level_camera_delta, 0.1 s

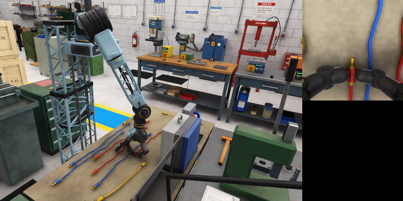R -56 739 918, -11 99 -9, -86 -5 51, 8, tips 0 -18 157, 30 108 170, 0 13 159, -30 114 166. Base. Camera 746, 2 40 92, 100 -5 0

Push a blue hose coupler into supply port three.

R500497499500500500492t500503498i500504498m500496498r500494504 B500500500
